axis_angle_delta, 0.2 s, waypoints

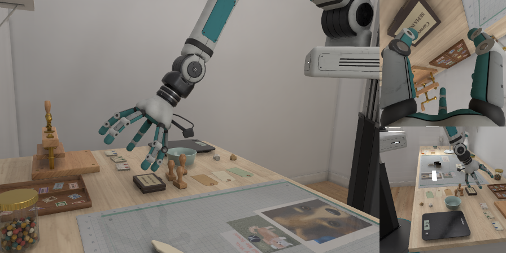R 577 452 100, 45 40 -79, 59 53 61, 150, tips 0 -83 147, 79 -26 147, 49 67 147, -49 67 147, -79 -26 147. Camera 218 1074 294, 31 -93 -18, -95 -32 3

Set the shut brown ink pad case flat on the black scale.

position: -0.4 -0.5 -0.9; rotation: -0.70 0.71 0.00 8.6; gripper: 13.3; thumb: 0.0 0.9 0.0; index: -1.0 0.3 0.0; middle: -0.6 -0.8 0.0; ring: 0.6 -0.8 0.0; little: 0.9 0.3 0.0
